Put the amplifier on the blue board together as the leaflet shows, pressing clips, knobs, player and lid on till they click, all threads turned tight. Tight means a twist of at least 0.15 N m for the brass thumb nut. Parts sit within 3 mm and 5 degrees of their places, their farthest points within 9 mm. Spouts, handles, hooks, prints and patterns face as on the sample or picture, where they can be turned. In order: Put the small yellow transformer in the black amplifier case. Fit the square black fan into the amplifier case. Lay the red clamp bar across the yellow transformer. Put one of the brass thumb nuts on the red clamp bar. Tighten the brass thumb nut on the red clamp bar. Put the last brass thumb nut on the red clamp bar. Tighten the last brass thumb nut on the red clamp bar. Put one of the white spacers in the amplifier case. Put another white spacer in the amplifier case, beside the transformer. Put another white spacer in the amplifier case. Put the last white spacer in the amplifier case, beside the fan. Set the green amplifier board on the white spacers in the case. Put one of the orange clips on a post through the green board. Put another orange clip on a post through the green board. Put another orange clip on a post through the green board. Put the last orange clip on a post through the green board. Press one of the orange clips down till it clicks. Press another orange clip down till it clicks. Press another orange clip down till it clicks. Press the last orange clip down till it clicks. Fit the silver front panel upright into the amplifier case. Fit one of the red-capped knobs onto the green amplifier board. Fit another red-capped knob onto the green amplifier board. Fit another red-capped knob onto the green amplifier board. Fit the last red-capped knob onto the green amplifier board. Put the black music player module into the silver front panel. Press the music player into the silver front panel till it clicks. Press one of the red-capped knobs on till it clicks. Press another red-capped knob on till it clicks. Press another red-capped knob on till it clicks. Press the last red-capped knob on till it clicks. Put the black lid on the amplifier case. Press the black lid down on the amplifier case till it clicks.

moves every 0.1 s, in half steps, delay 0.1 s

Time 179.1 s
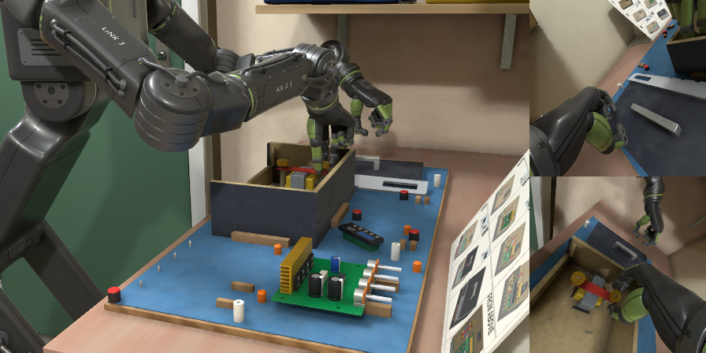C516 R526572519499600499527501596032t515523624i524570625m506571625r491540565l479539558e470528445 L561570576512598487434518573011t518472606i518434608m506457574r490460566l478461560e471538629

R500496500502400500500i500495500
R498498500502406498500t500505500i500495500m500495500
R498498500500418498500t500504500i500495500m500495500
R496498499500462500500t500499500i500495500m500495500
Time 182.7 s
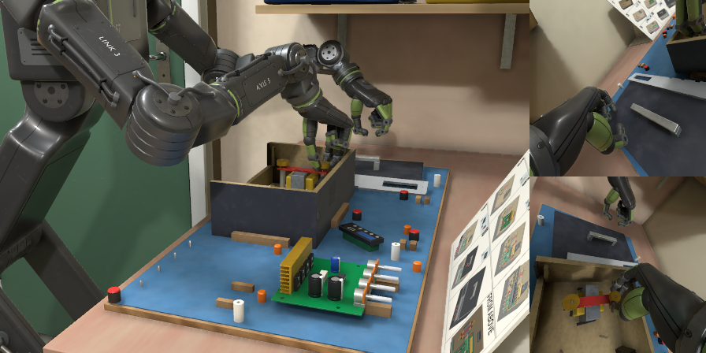C516 R526571520500600500586500551015t514531624i525561626m506562625r490540559l479540553e463537445 L561570576512598487434518573011t518472606i518434608m506457574r490460566l478461560e471538629

Rr500501499l500501498
hold
Rt503512497i498494498m500494498l500500499
R498496500500496500500t501504499i499498499m500498499l500499501
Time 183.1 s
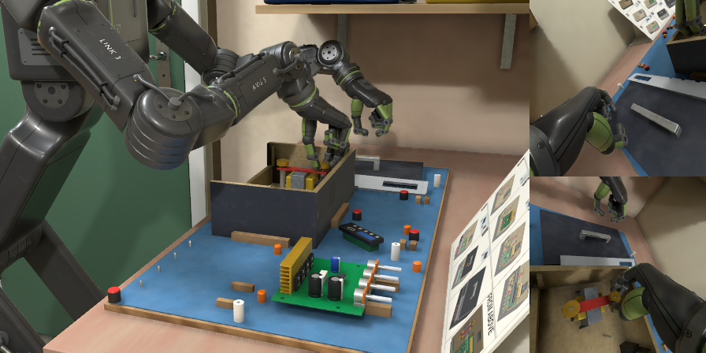C516 R526571520500600500587500549016t514531624i524561626m506562625r490540557l478541551e463537445 L561570576512598487434518573011t518472606i518434608m506457574r490460566l478461560e471538629

R498496500500486500500t500499500i500501500m500501500r500499501
R496498499500466500500t500497500i500503500m500503500
R496500497498446500500t500496500i500506500m500505500
R497502495498426500500t501493500i500509500m500509500r500500503l501499502
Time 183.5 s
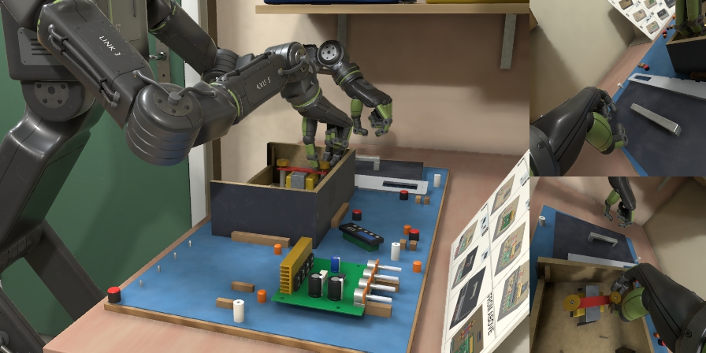C516 R526571520500600500573501569023t513527624i524564626m506565626r490540558l478540553e465534443 L561570577512598487434518573011t518472606i518434608m506457574r490460566l478461560e471538629

R499500496500410502500t501495500m500506500l501500505
R501498496500404500500t501498500r500500503
R500498498502404500500t501507500i499494500m500494500r500501506l500500505
R498498500502402500500i499494500m500494500r500501505
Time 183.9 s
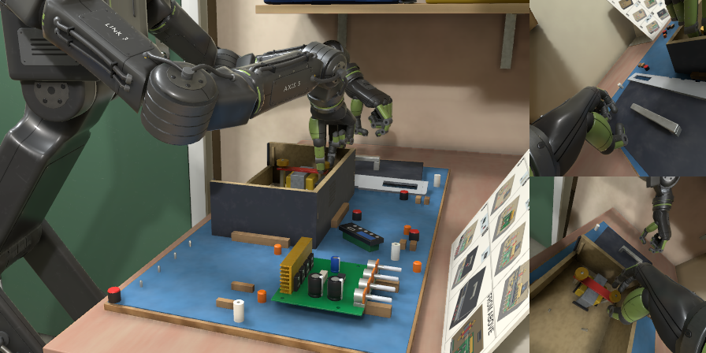C516 R527572519499600499514501599030t515524625i524569626m506570626r490540563l479539558e472527446 L561570576512598487434518573011t518472606i518434608m506457574r490460566l478461560e471538629

R498496500502400500500t500506500i500494500m500494500
R498496502500408498500t500505500i500494500m500494500
R498498502500426498500t500504500i500496500m500494500
R496498497500480500500t500499500i500499500m500494500
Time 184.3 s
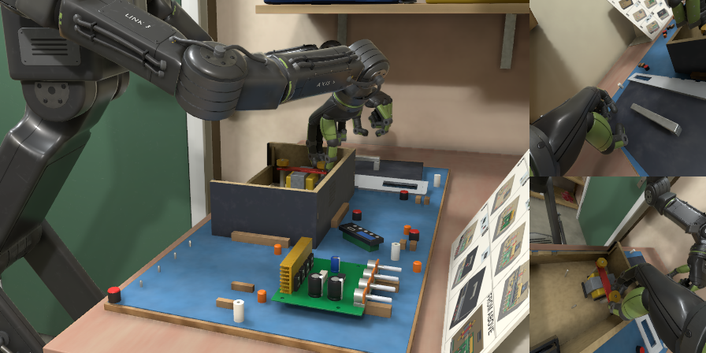C516 R527571520499600500450499587018t515529625i524563626m506562626r490540566l479539560e481521460 L561570577512598487434518573011t518472606i518434608m506457574r490460566l478461560e471538629

R497498495500538500500t500504499i499496499m500498499
R497500495500576500500t500512497i499493498m500497498r500500498l500500498
R497500495500596500500t502518495i499490497m500494496r500500497l501500497
R497498495500602500500t503520494i498489497m500491496r500500497
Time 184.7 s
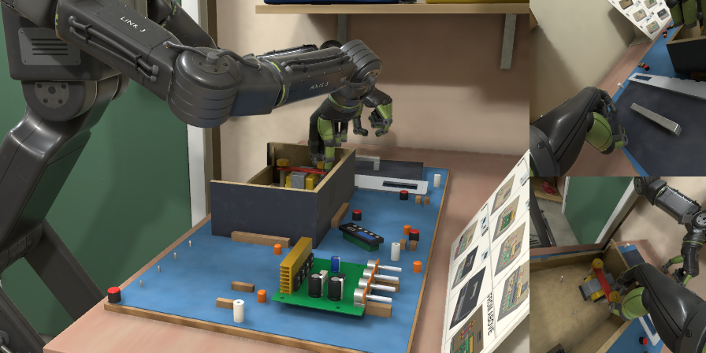C516 R526571520499600500493500600016t514531625i524562626m506562626r490540564l479539558e474526449 L561570576512598487434518573011t518472606i518434608m506457574r490460566l478461560e471538629

R496498497500600500500t504518494r500500497l501501497
R496498499500596498500i498489496m499490496r500500497e457538476
R496498499500598498500t503515495i498489496m499491496l500500498
R496496499502592498500t501507499i499495499m500496499r499500500l500499500
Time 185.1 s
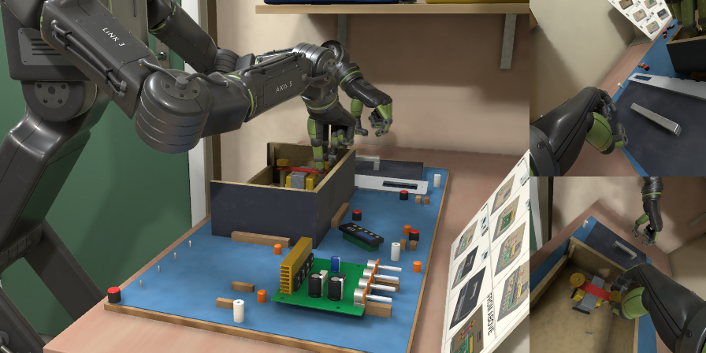C516 R526571519499600499561501579015t514532624i524562626m506561625r490540561l479540555e465533443 L561570577512598487434518573011t518472606i518434608m506457574r490460566l478461560e471538629

R498496500502578498500t499500500i500501500m501501500r500500502l500500502
R498496500500532500500t500498500i500503500m501503500
R498498500500474500500t500496500i500505500m500505500l500500501
R498498500500432500500t501492499i500510499m500509499r500500501l500500501
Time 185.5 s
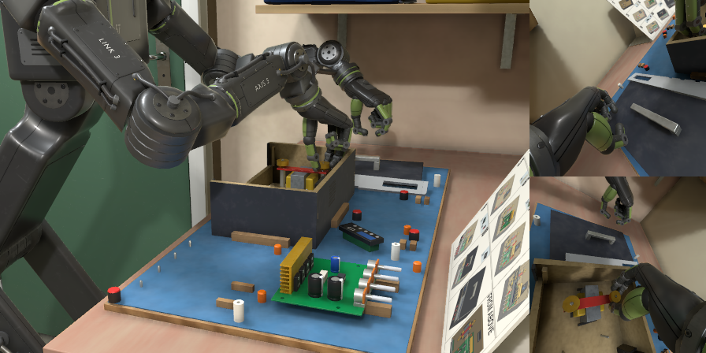C516 R526571520499600500577501564022t513529625i524566626m507565626r490540563l479539557e464535444 L561570577512598487434518573011t518472606i518434608m506457574r490460566l478461560e471538629

R498498498500412498500i499507499r500500502l500500502e521468493
R498496498500404498500t501496500i499503500m500503500
R500496498502404498500t501499500i500499500r500500502
R500496500502402500500t501506500i500495500m500495500l500500501
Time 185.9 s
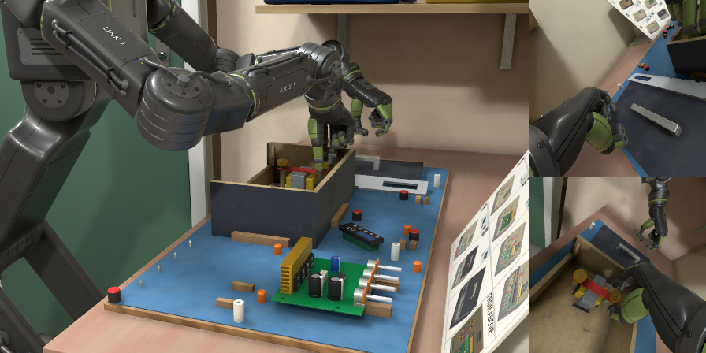C516 R527571519499600500521501598034t514522624i524572626m507571625r490540565l479539559e470528445 L561570576512598487434518573011t518472606i518434608m506457574r490460566l478461560e471538629

R498498502500400500500t501506500i500494500m500495500
R498496502500406498500i500495500m500495500
R498496500502416498500t500503500i500495500m500495500
Rt500503500i500494500m500495500
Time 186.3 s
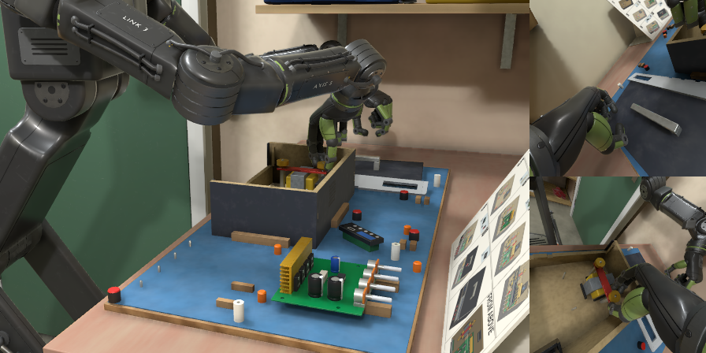C516 R527571520499600501454499589022t515528624i524565626m507565625r490540566l478539559e480522459 L561570577512598487434518573011t518472606i518434608m506457574r490460566l478461560e471538629

R496498497500516500500t500504500i500494500m500495500
R497500495498564500500t500499500i500499500m500495500
R497500495500590500500t500501500i500498500m500499500
R497500495500598500500t501507498i499494498m499497498
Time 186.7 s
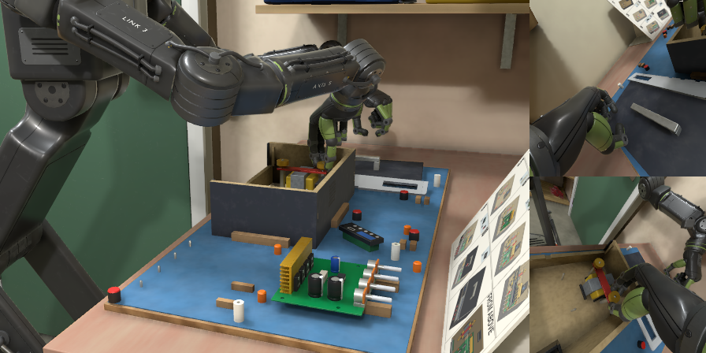C516 R527571520499600500486500599019t515528625i524562626m507561626r490540566l478539559e475526451 L561570576512598487434518573011t518472606i518434608m506457574r490460566l478461560e471538629

R496498497500600500500t502515496i498492497m499494496r500500497l501500497
R496498499500598500500t502518495i498490497m499490496
R496498499502598498500r500500497e459544488
R498498500502594498500t502510497i499494498m500495498r500500499
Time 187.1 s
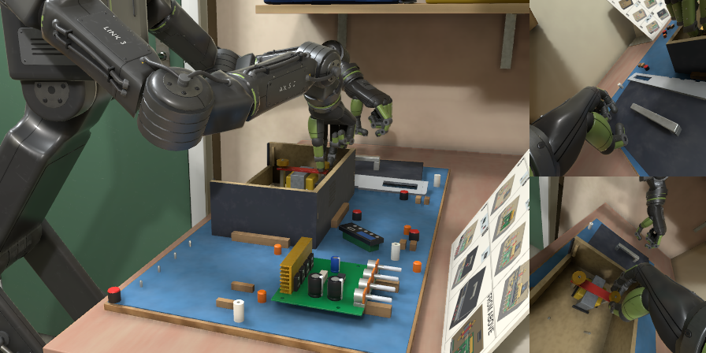C516 R526571520499600500555501584016t514530624i524561626m506561625r491540563l479539557e466532443 L561570576512598487434518573011t518472606i518434608m506457574r490460566l478461560e471538629

R498498500502586500500t500501500i500499500m500499500r500500501l500500501
R498496500500554500500t500498500i500502500m500502500r500500502
R498496500500498498500t500496500i500504500m500504500
R498498498500446498500t501493499i500509499m500508499l500500501
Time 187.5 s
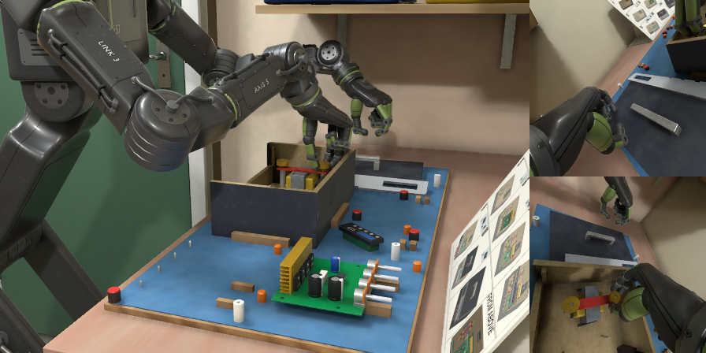C516 R526571520499600500580501560021t514527624i524563626m506564626r491540564l479539557e463537445 L561570577512598487434518573011t518472606i518434608m506457574r490460566l478461560e471538629

R499498496498416500500t501494500r500500501l500500501
R498498498500402500500t501498500i500505500l500500501
R500498500502398498500r500500501l500500501
R500496500502398498500t500506500i500496500m500496500l500500501
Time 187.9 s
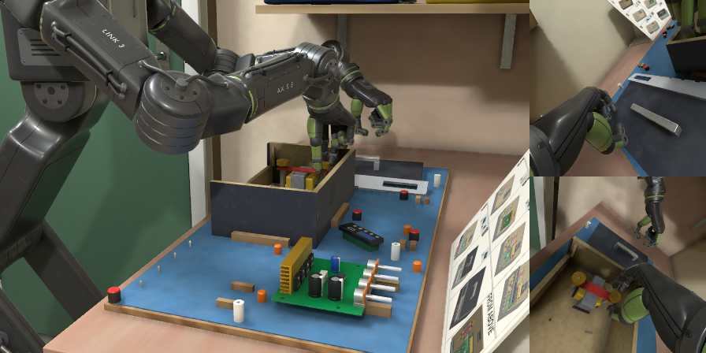C516 R526571519499600500525500597033t515523624i524571625m506571625r491540565l479539559e469529445 L561570576512598487434518573011t518472606i518434608m506457574r490460566l478461560e471538629

R498496500500398498500i500495500
R498496500500402498500i500495500m500496500
R498498500500414500500t500504500i500495500m500496500
R498498500500446500500i500495500m500496500
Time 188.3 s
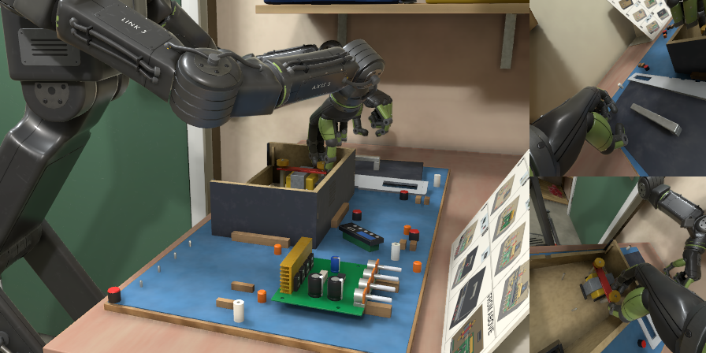C516 R527571520499600500456499590022t515528624i524565625m506565625r491540566l479539559e480523459 L561570577512598487434518573011t518472606i518434608m506457574r490460566l478461560e471538629

R496498499500504500500t500503500i500495500m500496500
R496498497500556500500t500499500i500499500m500496500
R497498495500586500500m500496501
R499498496500596498500t501504499i499497499m500499499
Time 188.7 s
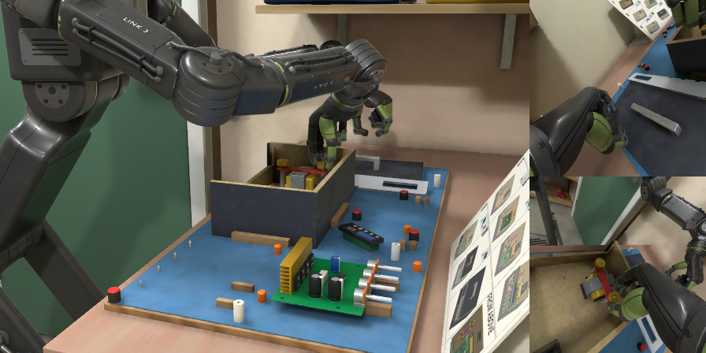C516 R526571520499600500483500599019t515528624i524563626m506562626r491540566l479539559e475526452 L561570576512598487434518573011t518472606i518434608m506457574r490460566l478461560e471538629

R498498498500600498500t501511498i499493499m500496498r499500499l500500499
R498498500502598500500t501516495i498490497m500493496r500500497l501500497
R498498500502596500500t501516495m500492496r500500497
R498496500502596500500t502517495i498490497m500492497r500500497l501501497
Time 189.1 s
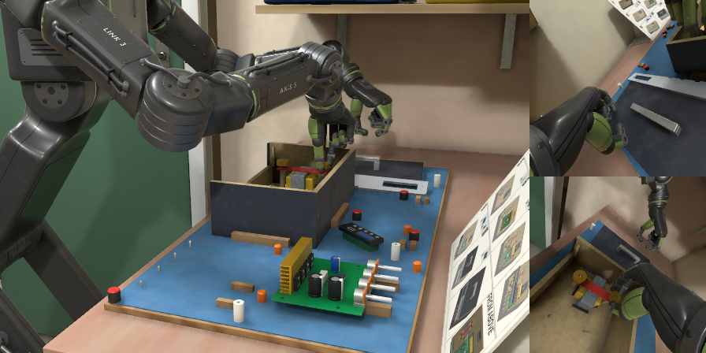C516 R526571520499600500552501585015t515531624i524561626m506562625r490540563l479539557e466532443 L561570576512598487434518573011t518472606i518434608m506457574r490460566l478461560e471538629

R498496500502586500500i498490497r500500497
R498496500500570500500r500500497l500500498
R498496500500540498500r500500497l500500498
R500496500500514498500
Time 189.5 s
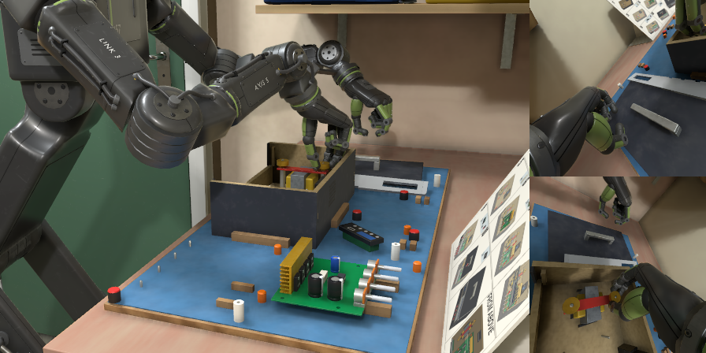C516 R526571520500600501587500550015t515531624i524561626m506562625r490540560l479540554e463537445 L561570577512598487434518573011t518472606i518434608m506457574r490460566l478461560e471538629

Rr500501498l500501498
hold
R498496500t502512497i499493498m500495498
R498496500500496500500t500504499i500498499m500498499r500499500l500499501
R498496500500488500500t500499500i500501500m500501500r500499501
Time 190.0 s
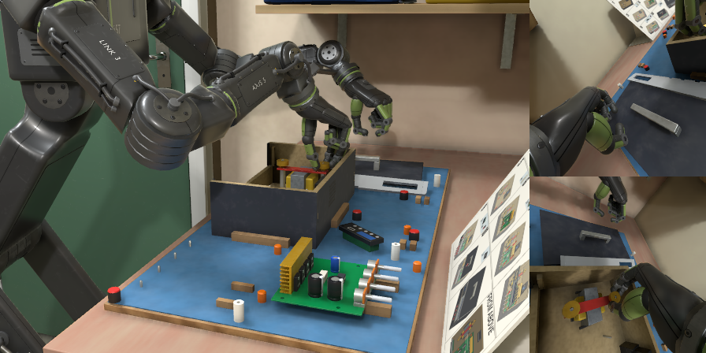C516 R526571520500600500587500549016t515530624i524560626m506562625r491541558l479541552e463537445 L561570576512598487434518573011t518472606i518434608m506457574r490460566l478461560e471538629

R496498497500466500500t500497500i500504500m500503500
R496500497498444500500t500495500i500507500m500506500r500500501
R497502495498424502500t500492500i499509500m500509500r500500503l500500503
R496500497500410502500t500496500r500500504
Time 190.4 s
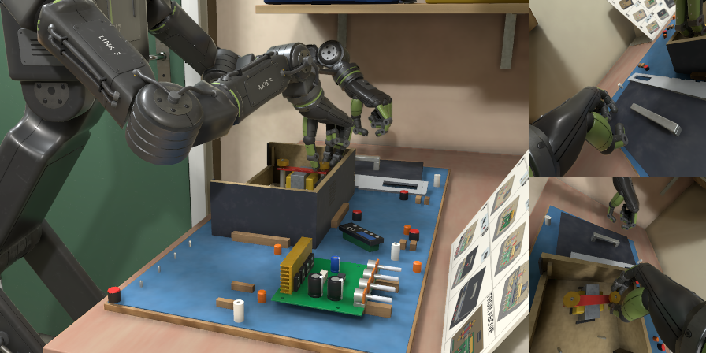C516 R526571520499600499568501573026t514526624i524566626m506567625r491540559l478540553e466532442 L561570576512598487434518573011t518472606i518434608m506457574r490460566l478461560e471538629

R500498498502404500500m500503500l500500503
R500498500502404498500t501507500i500494500m500495500r499501505l501499504
R498496500502402498500
R498496500500400500500t500506500i500493500m500494500
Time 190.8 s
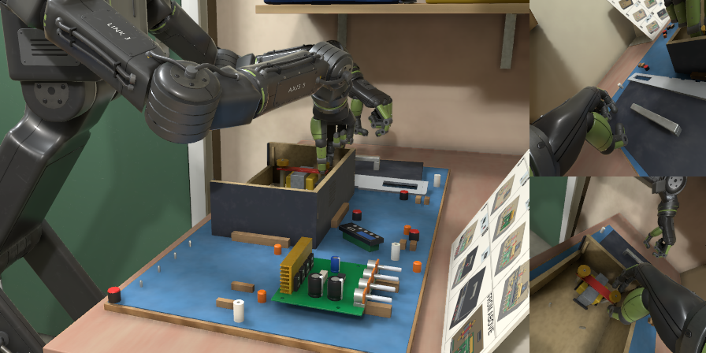C516 R527572519499600500504500600027t515526625i524567626m506569626r490540565l479539558e474526449 L561570576512598487434518573011t518472606i518434608m506457574r490460566l478461560e471538629

R498496500500410500500t500505500i500493500m500494500
R498496500502428498500t500504500i500493500m500494500
R496498497500480498500t500499500i500498499m500494500
R496498497498538500500t500502499i500497498m500499499
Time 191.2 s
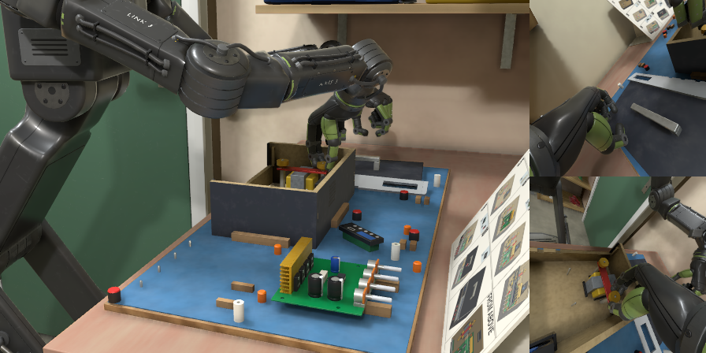C516 R527571520499600501449499586018t515529625i524562627m506562626r490541566l479539560e480521459 L561570577512598487434518573011t518472606i518434608m506457574r490460566l478461560e471538629

R497500495500576500500t501510497i499493498m500498498r500500499l500500499
R497498495500594500500t502517495i498490498m500495497r500500497l500500498
R497498495500600500500t503520494i498488497m499491497l501500497
R496498497500600500500m499491496r500500497
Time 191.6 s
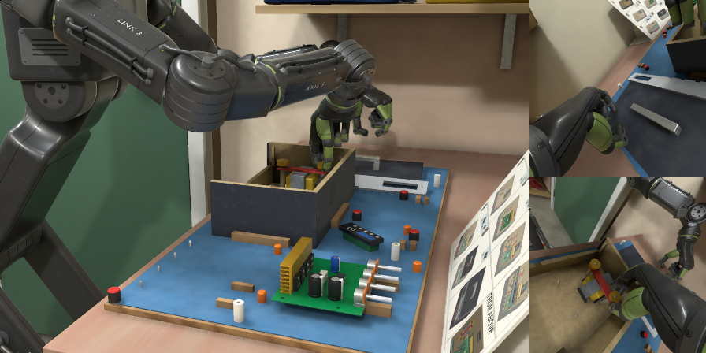C516 R526571519499600499503501600016t514531624i524562626m507562625r490540564l479539558e472527446 L561570576512598487434518573011t518472606i518434608m506457574r490460566l478461560e471538629

R496498499502598498500r500500497l501501497e455540475
R496498499502598498500t504516495i497489496l500500498
R496496499500590500500t502507498i499495499m500497499r500501500l501500500e472542512
R496496499500580500500t500499500i500501500m500501500r500500502l500500502
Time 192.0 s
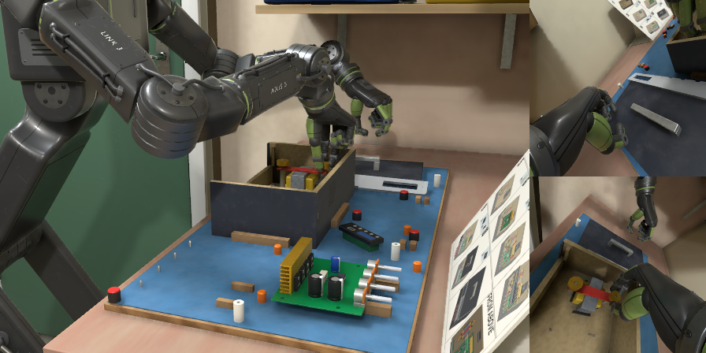C516 R526571519499600500568501574016t514531624i524562626m506562625r490540561l479539555e464535444 L561570576512598487434518573011t518472606i518434608m506457574r490460566l478461560e471538629

R496496499500532498500t500498500i500503500m500503500l500500502
R498498500500474498500t500496500i500504500m500504500
R498498498500432500500t501492500i500511499m500508500r500500501l500500501
R499498496500412500500t501494500i499508499r500500502l500500502
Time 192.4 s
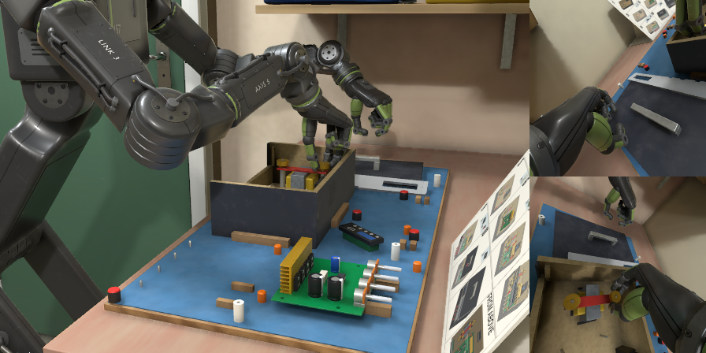C516 R526571520499600500573501569024t513527624i525566626m506566625r490540563l479539557e464534443 L561570577512598487434518573011t518472606i518434608m506457574r490460566l478461560e471538629

R500496498500404498500t501497500i499504499m500503500r500500502
R500496500502400498500t501503500i499497500m500498500r500500502l500500502
R500498500502400500500t501506500i500495500m500495500
R498496500502398500500i500495500m500495500
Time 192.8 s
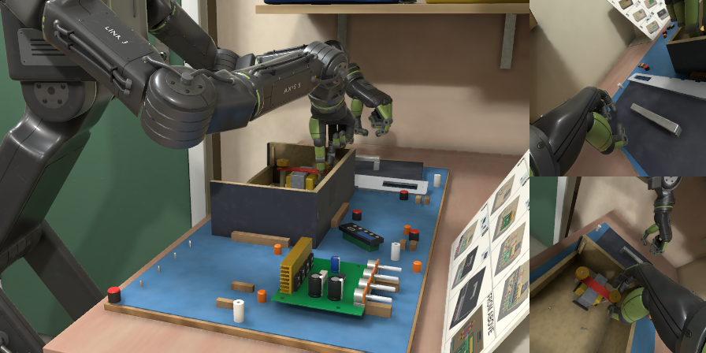C516 R526571519499600500510501599030t515524624i524570626m506569625r490540566l478539559e473527448 L561570576512598487434518573011t518472606i518434608m506457574r490460566l478461560e471538629

R498496502500406498500t500505500i500494500m500495500
R498496502500418498500t500504500i500494500m500495500
R496498499500462500500t500504500i500494500m500495500
R496498497500522500500t500499500i500494500m500499500
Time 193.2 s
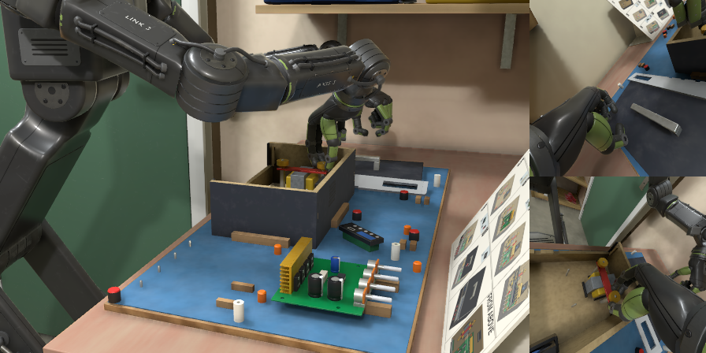C516 R527571520499600500449499586019t515529625i524563626m506563626r490540566l478539560e481522460 L561570577512598487434518573011t518472606i518434608m506457574r490460566l478461560e471538629

R497498495500568500500t500503499i500498499m500499499
R497500495500592500500t501510497i499496498m500496498r500500499l501500499
R499498496500598498500t501516496i498494498m500492497r500500497l501500497
R498498498500598498500t502517495i498492497m500490496
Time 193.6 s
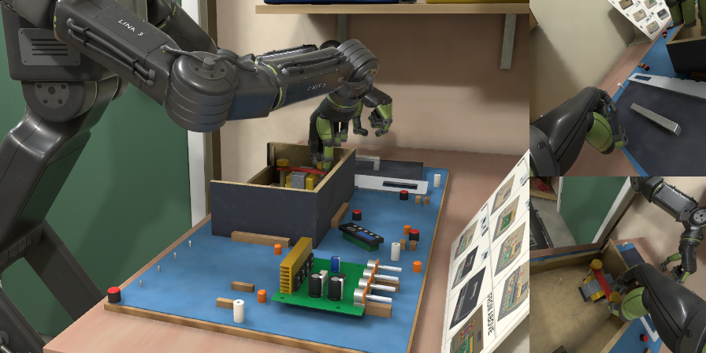C516 R526571519499600500498500600017t515531624i524561625m506563626r490540565l479539559e472528448 L561570576512598487434518573011t518472606i518434608m506457574r490460566l478461560e471538629

R498498500500598500500i498491497m500489496r500500497l501500497
R498498500502598500500t501515495r500500497
R498496500502594498500t501508498i499495499m500494498r500500499l500500499
R498496500502584498500t500501500i500499500m499500500r500500501l500500501
